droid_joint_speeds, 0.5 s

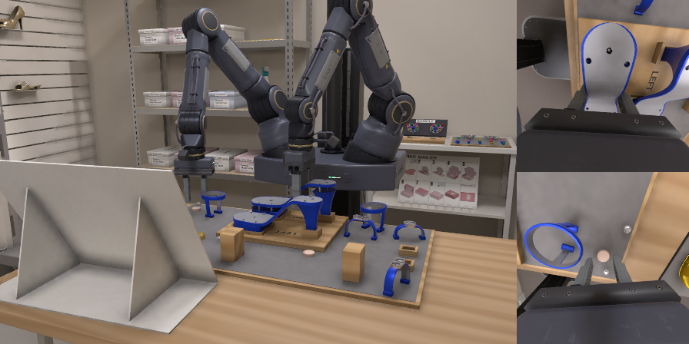R joints 16 33 -4 118 -39 27 -2, 377 -309 830, 0 0 -100, 30 -95 0, 37. L joints -46 47 -22 112 -3 33 122, 380 20 872, 0 0 -100, 100 0 0, 52. Torso joints 530. Base. Camera 1524 409 1199, -89 -40 -22, -40 91 -2

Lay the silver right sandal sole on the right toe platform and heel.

[0.00, 0.00, 0.00, 0.00, 0.00, 0.00, 0.00, 0.66, 0.02, 0.06, 0.01, 0.00, 0.01, -0.06, -0.01, 0.62, 0.000, 0.000, 0.000, 0.000]
